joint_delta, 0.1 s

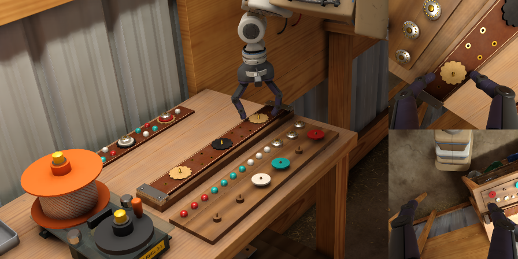R joints 136 -11 -98 91 -70 44 107, 284 16 303, 0 0 -100, 0 100 0, 126, tips 0 -74 146, 0 74 147. L joints 92 23 -120 54 -67 18 14, 493 334 48, -1 0 -100, 35 94 0, 64, tips 0 39 146, 0 -42 147. Torso joints 580. Base. Camera -618 887 717, 83 -28 -49, -37 -92 -11

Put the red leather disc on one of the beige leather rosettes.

R500500500500500500501500 L525510509523477500504496t500499500i500503500 B500500500
